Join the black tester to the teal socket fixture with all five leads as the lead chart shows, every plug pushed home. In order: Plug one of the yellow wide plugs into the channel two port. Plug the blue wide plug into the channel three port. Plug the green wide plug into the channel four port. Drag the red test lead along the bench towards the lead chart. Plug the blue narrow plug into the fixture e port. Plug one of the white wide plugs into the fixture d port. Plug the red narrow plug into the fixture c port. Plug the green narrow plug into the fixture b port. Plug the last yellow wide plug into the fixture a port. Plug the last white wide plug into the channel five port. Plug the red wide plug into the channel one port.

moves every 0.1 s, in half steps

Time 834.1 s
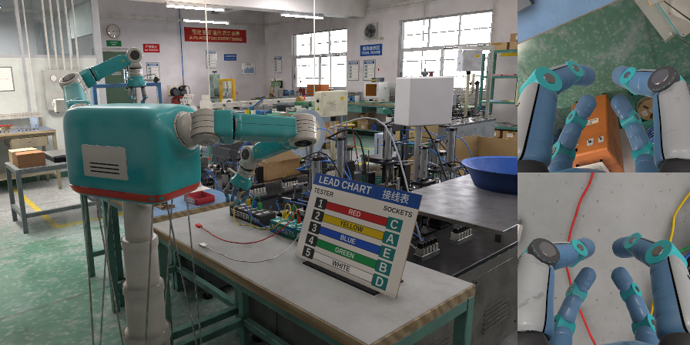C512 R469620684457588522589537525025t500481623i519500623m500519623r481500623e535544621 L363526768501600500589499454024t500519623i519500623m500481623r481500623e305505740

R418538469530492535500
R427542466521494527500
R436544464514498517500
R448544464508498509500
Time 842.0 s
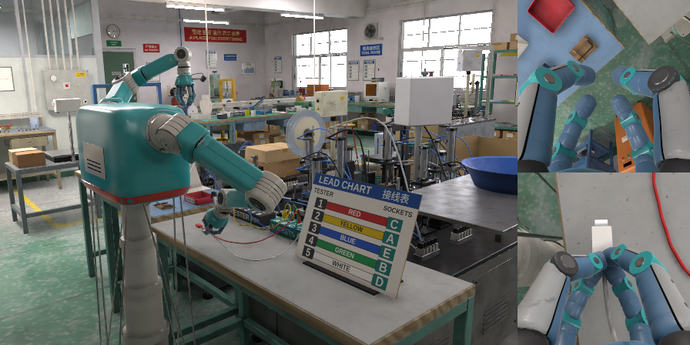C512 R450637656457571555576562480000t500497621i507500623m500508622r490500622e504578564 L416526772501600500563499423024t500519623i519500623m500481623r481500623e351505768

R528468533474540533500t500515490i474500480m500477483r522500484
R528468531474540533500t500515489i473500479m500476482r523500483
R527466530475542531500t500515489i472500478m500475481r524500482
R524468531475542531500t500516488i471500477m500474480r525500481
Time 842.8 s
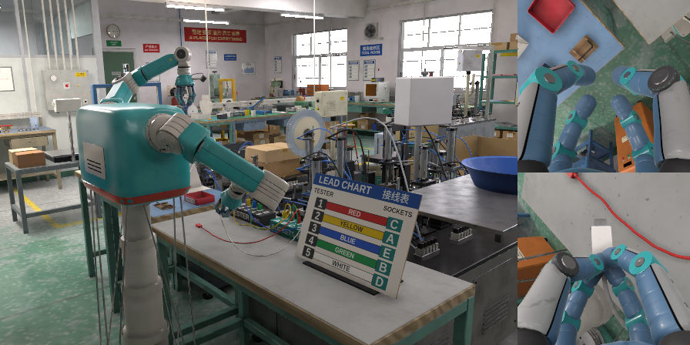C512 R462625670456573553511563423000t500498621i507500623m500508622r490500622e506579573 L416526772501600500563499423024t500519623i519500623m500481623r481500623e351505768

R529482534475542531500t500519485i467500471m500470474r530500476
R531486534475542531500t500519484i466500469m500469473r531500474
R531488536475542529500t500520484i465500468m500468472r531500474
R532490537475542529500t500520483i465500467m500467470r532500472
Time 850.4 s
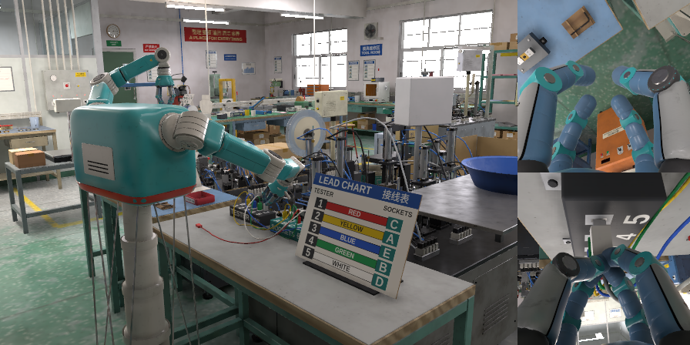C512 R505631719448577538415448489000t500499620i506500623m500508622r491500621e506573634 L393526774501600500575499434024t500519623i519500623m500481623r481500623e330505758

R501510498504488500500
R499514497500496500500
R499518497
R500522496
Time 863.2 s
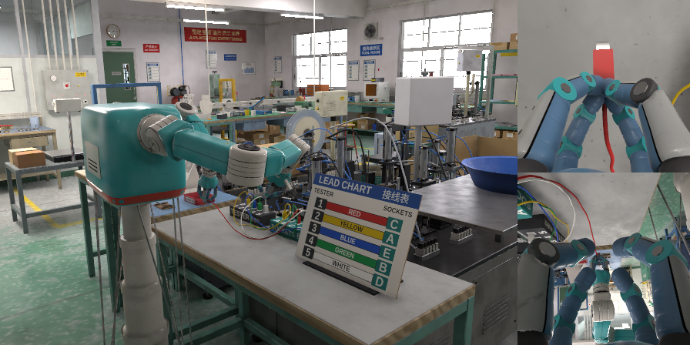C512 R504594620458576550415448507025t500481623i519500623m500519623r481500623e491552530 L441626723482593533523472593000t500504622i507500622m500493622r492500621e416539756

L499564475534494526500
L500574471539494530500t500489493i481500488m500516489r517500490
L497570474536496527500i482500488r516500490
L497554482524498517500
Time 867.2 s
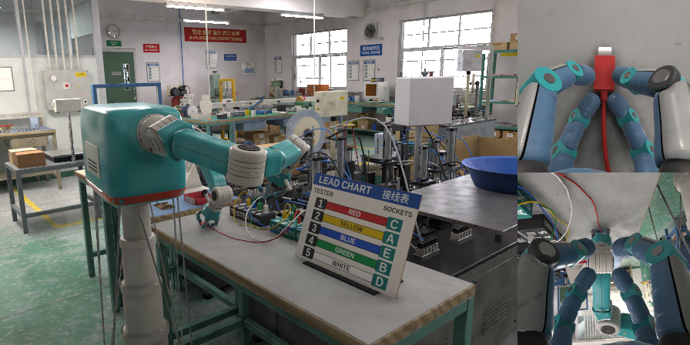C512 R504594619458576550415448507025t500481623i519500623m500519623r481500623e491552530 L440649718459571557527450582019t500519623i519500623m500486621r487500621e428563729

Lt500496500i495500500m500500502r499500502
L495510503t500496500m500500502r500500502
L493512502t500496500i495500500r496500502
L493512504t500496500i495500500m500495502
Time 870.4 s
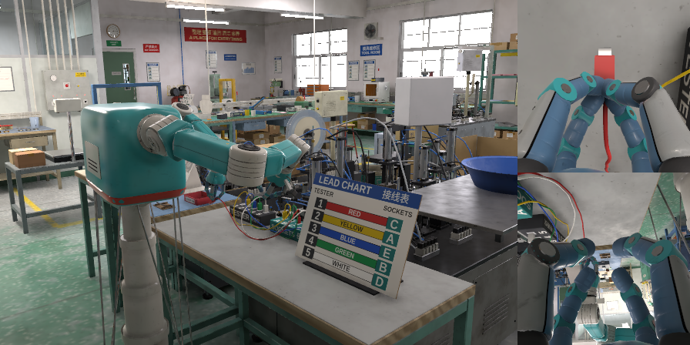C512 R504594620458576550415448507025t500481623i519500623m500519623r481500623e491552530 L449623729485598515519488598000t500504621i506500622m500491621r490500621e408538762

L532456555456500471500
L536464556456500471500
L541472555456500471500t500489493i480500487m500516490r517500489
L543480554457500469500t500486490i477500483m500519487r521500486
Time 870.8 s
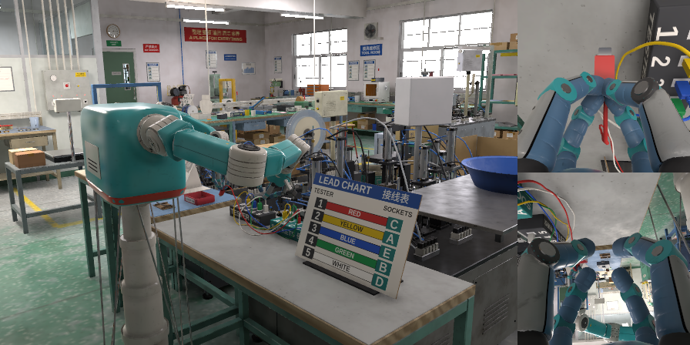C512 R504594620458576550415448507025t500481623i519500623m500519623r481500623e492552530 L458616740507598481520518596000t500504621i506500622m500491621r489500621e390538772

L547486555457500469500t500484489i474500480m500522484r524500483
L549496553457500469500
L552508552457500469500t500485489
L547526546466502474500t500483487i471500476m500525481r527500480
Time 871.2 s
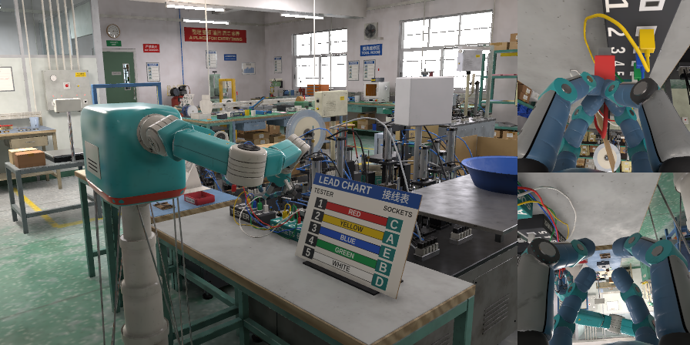C512 R504594620458576550415448507025t500481623i519500623m500519623r481500623e491552530 L470615752528582450527543586000t500503621i506500622m500491621r490500621e385551773

L538544536476500481500t500481485i468500472m500528477r530500476
L523550521487500488500t500482486i469500474m500527479r528500478
L508548508t500485489i472500478m500524482r526500481
L501528502t500486490i474500480m500522484r524500483
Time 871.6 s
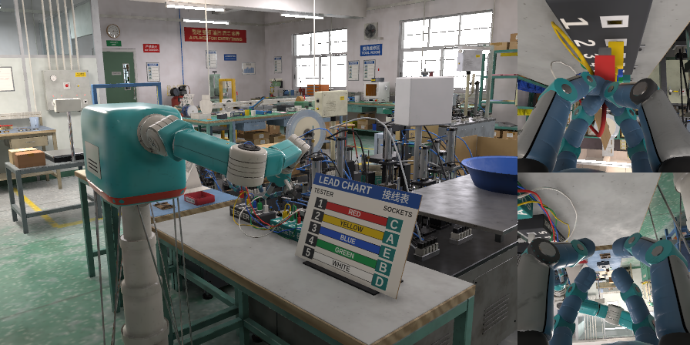C512 R504594620458576550415448507025t500481623i519500623m500519623r481500623e491552530 L476625757535572440533550580000t500502620i506500622m500491621r490500622e392563767

hold
hold
hold
L499504502504492501500
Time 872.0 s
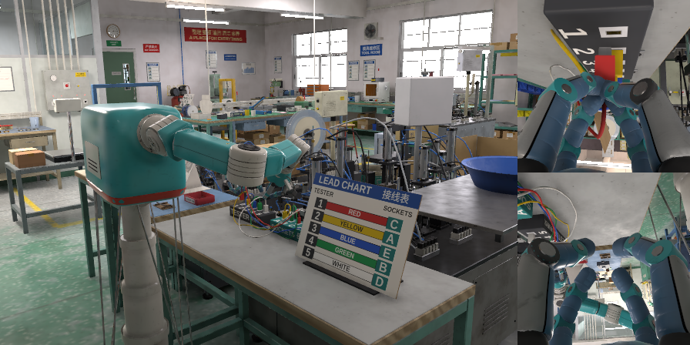C512 R504594620458576550415448507025t500481623i519500623m500519623r481500623e491552530 L476626757535573441532550580000t500503620i506500622m500491621r490500622e392563766

L500508506504486499500
L500510506504488499500
L501508504502492499500
L500504500
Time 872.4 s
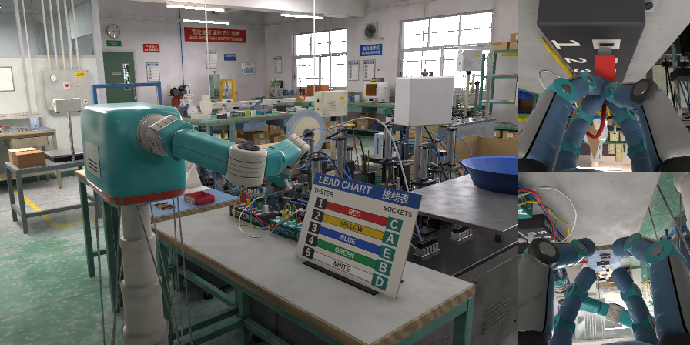C512 R504594620458576550415448507025t500481623i519500623m500519623r481500623e491552530 L476629758540574446526547584000t500503620i506500622m500491621r490500622e390564767

L500502500500498500500
L498502499
L498504499
Lt500485488i472500477m500524482r526500481
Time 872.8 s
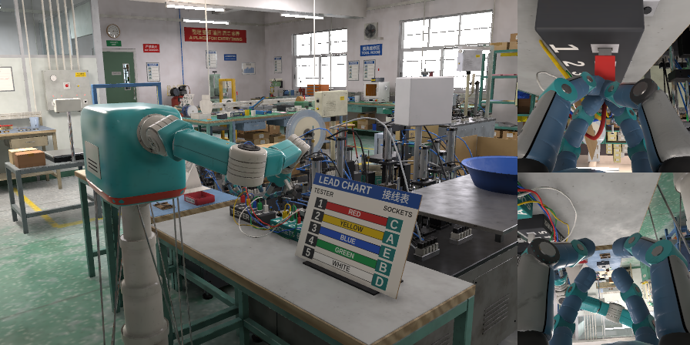C512 R504594620458576550415448507025t500481623i519500623m500519623r481500623e491552530 L476630759540574446525547584000t500503620i506500622m500491621r489500622e390564767

Lt500482486i469500473m500527478r529500477
Lt500480484i467500469m500529475r531500473
Lt500480483i465500467m500531473r533500471
Lt500480483
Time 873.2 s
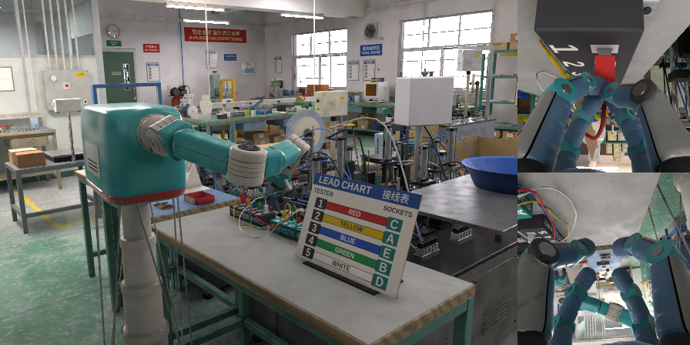C512 R504594620458576550415448507025t500481623i519500623m500519623r481500623e491552530 L476630759540574446525547584000t500502620i506500622m500491621r490500622e390564767

hold
hold
hold
hold
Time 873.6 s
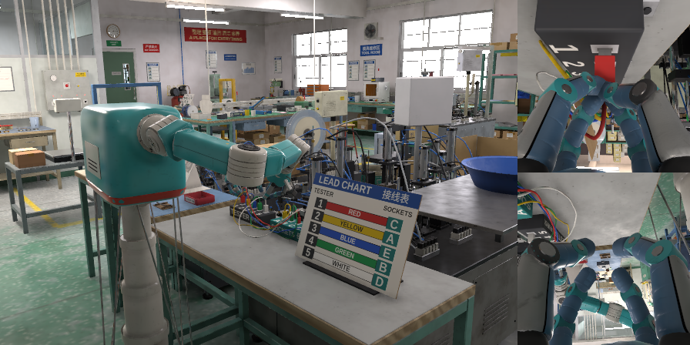C512 R504594620458576550415448507025t500481623i519500623m500519623r481500623e491552530 L476630759540574446525547584000t500501620i506500622m500491621r490500622e390564767

hold
L498504499
L500508500498502501500
L498512499
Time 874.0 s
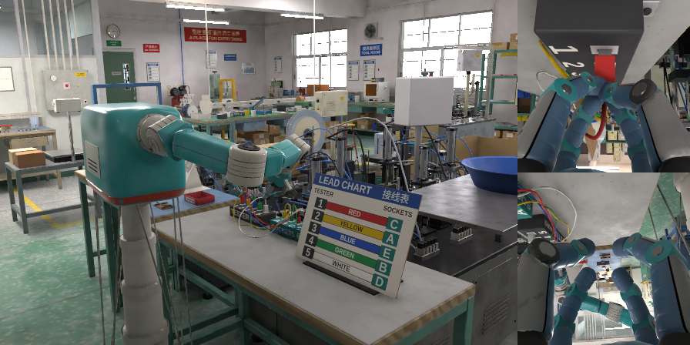C512 R504594620458576550415448507025t500481623i519500623m500519623r481500623e492552530 L477630759540574445525548584000t500501620i506500622m500491621r490500622e391565766

L498514499
L498518499
L496522499
L496522499
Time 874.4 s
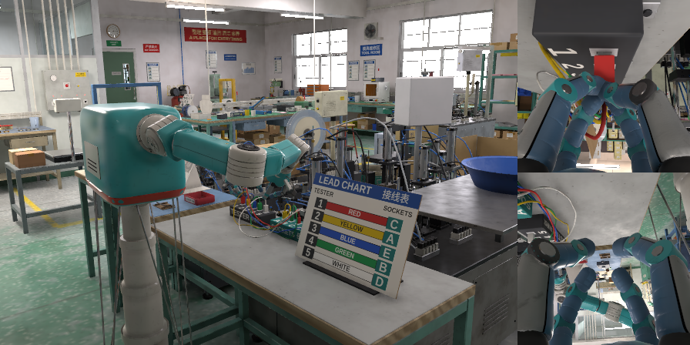C512 R504594619458576550415449507025t500481623i519500623m500519623r481500623e491552530 L477631759540573445526549583000t500501620i506500622m500491621r490500622e392566765

L498520499
L498512499
L498508499
L498502499
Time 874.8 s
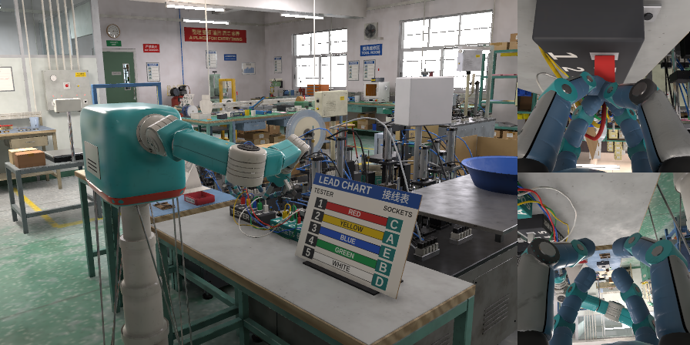C512 R504594619458576550415448507025t500481623i519500623m500519623r481500623e491552530 L477632759540573445526549583000t500501620i506500622m500491621r490500622e392566765

L498496499
L498494499
hold
hold
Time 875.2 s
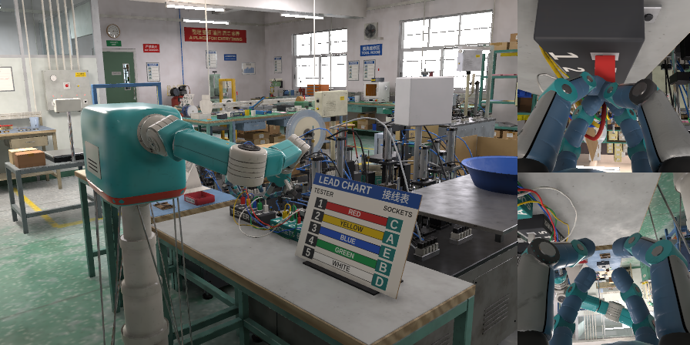C512 R504594620458576550415448507025t500481623i519500623m500519623r481500623e492552530 L476631759539574445525549584000t500501620i506500622m500491621r490500622e392566765

hold
hold
hold
hold
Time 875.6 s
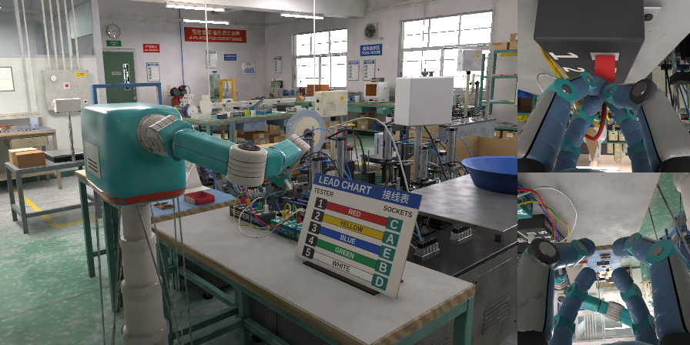C512 R504594620458576550415448507025t500481623i519500623m500519623r481500623e492552530 L476631759539574445525548584000t500501620i506500622m500491621r490500622e392566765

hold
hold
hold
hold
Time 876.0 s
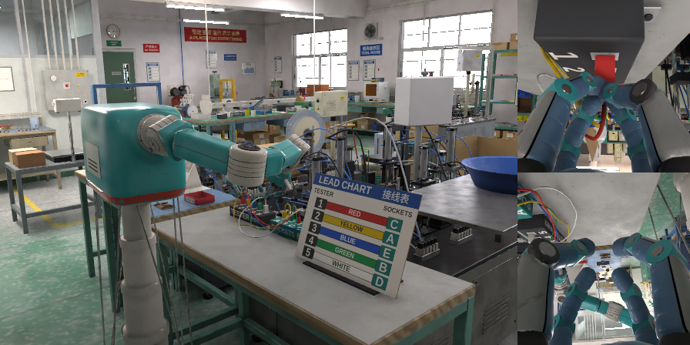C512 R504594620458576550415448507025t500481623i519500623m500519623r481500623e492552530 L477631759539574445525548584000t500501620i506500622m500491621r490500622e392566765

hold
hold
hold
hold
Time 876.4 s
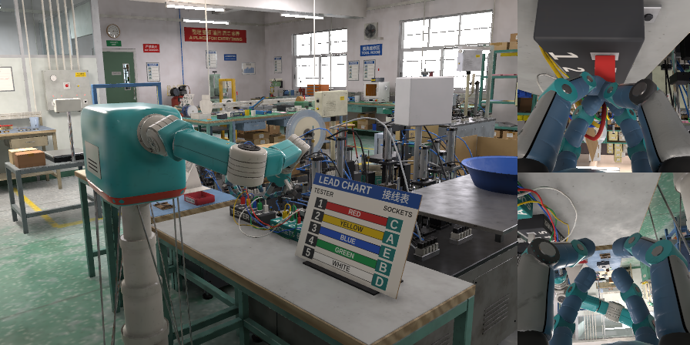C512 R504594620458576550415448507025t500481623i519500623m500519623r481500623e492552530 L477631759539574445525548584000t500501620i506500622m500491621r490500622e392566765

hold
hold
hold
hold
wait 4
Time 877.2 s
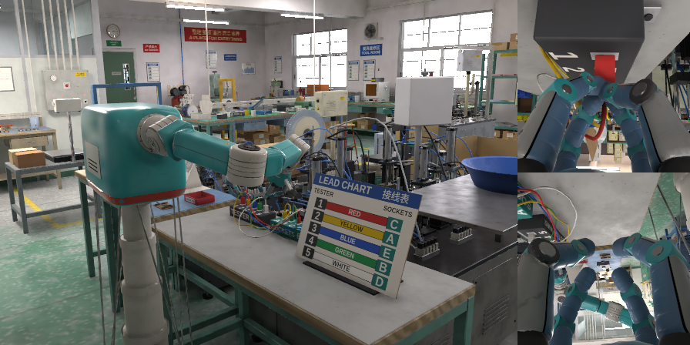C512 R504594620458576550415448507025t500481623i519500623m500519623r481500623e491552530 L477631759539574445525548584000t500501620i506500622m500491621r490500622e392566765

hold
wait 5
Lt500481484i466500468m500530473r532500472
Lt500488490i474500479m500523482r525500481
Lt500504499i495500494m500506496r507500495
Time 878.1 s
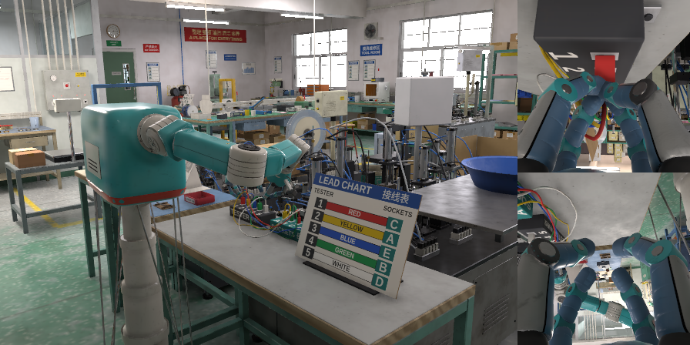C512 R504594620458576550415448507025t500481623i519500623m500519623r481500623e491552530 L477631759539574445525548584000t500502620i506500622m500491621r490500622e392566765

Lt500516503i511500500m500492502r493500501
Lt500516503i512500501m500489502r491500501
Lm500487503r490500502
Lm500493502r494500502
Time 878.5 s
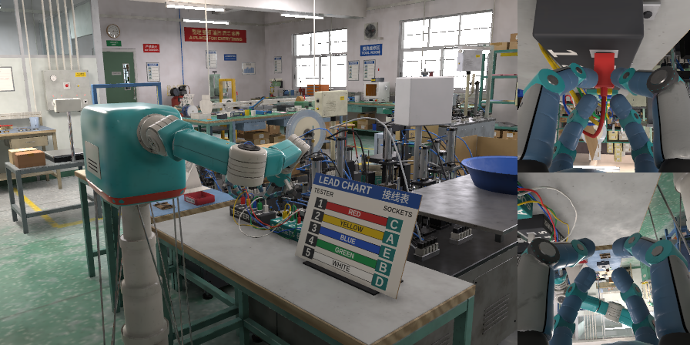C512 R504594620458576550415448507025t500481623i519500623m500519623r481500623e491552530 L477631759539574445526549584023t500518623i517500623m500481623r482500623e392565765

Lm500498501r498500501
hold
Li501500500
hold
L498498499
L498494501
L492480508
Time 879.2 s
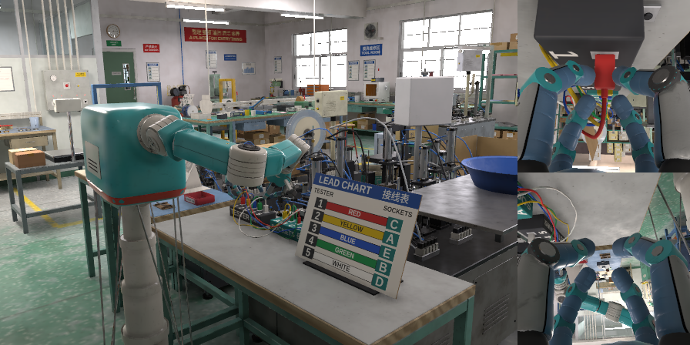C512 R504594620458576550415448507025t500481623i519500623m500519623r481500623e491552530 L476631759539574445525549584025t500519623i519500623m500481624r481500623e391565766

L486462515
L474446518
L462436516
L450428515
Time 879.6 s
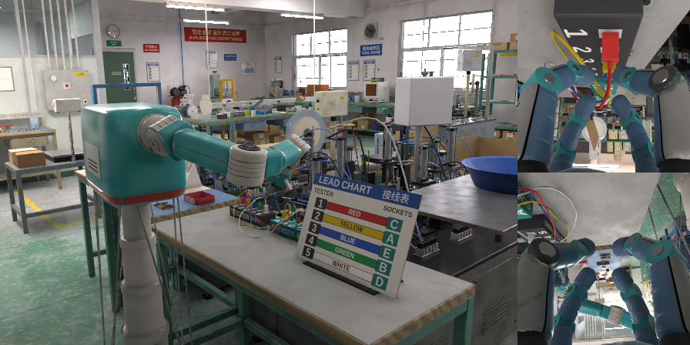C512 R504594620458576550415448507025t500481623i519500623m500519623r481500623e492552530 L471621762539574445525549584025t500519623i519500623m500481624r481500623e384559771

L441424510
L433426496500500500500
L424432481
L419440471500502500500
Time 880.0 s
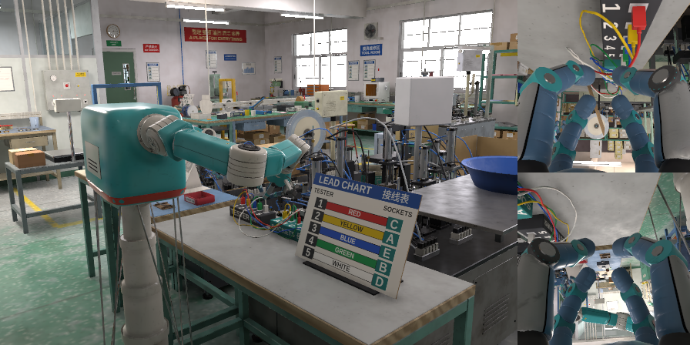C512 R504594620458576550415448507025t500481623i519500623m500519623r481500623e492552530 L457606762540574446525548584025t500519623i519500623m500481624r481500623e366548777

L417446464
L416448460
Re500500500 L422452461e425442493
L451468474
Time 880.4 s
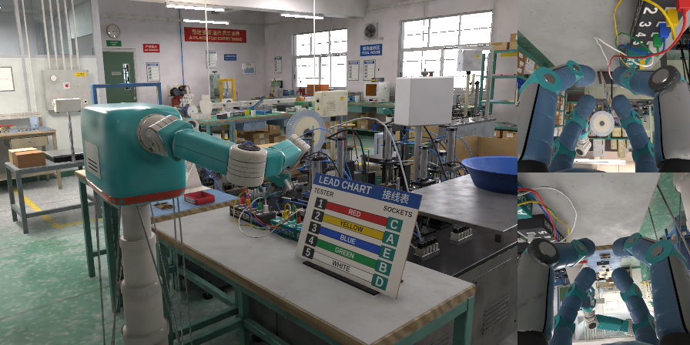C512 R504594620458576550415448507025t500481623i519500623m500519623r481500623e492552530 L438595754540574446525548584025t500519623i519500623m500481624r481500623e348535777

hold
hold
L500500500500500500500
L498498499
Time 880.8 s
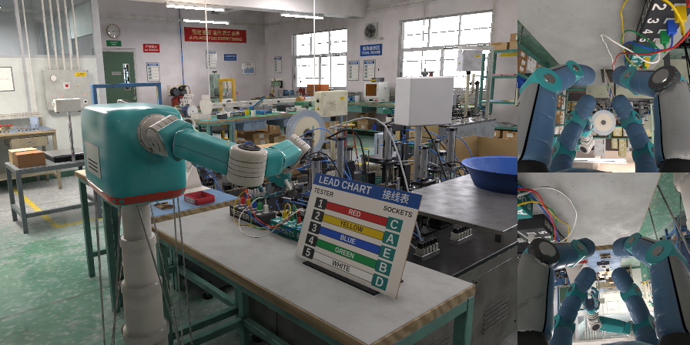C512 R504594620458576550415448507025t500481623i519500623m500519623r481500623e492552530 L437594752540574445525548584025t500519623i519500623m500481624r481500623e346534777

hold
hold
hold
hold
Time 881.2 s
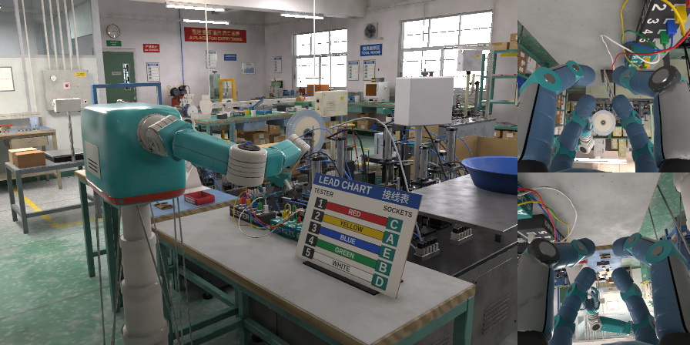C512 R504594620458576550415448507025t500481623i519500623m500519623r481500623e492552530 L437594752540574446525548584025t500519623i519500623m500481624r481500623e346534777

hold
hold
hold
hold
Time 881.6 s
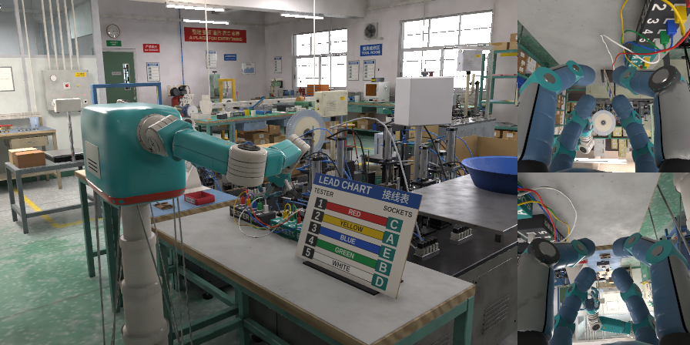C512 R504594620458576550415448507025t500481623i519500623m500519623r481500623e492552530 L437594752540574446525548584025t500519623i519500623m500481624r481500623e346534777

hold
hold
hold
hold
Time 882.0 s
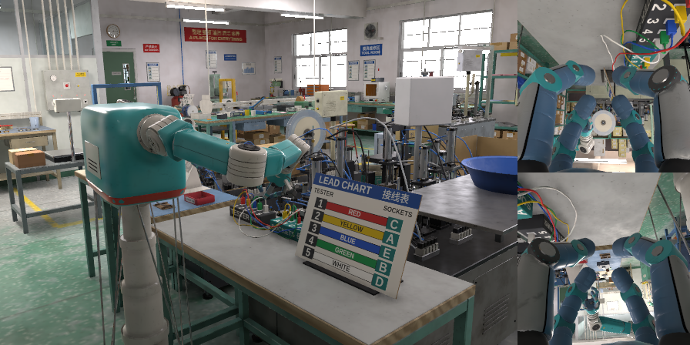C512 R504594620458576550415448507025t500481623i519500623m500519623r481500623e492552530 L437594752540574446525548584025t500519623i519500623m500481624r481500623e346534777

done
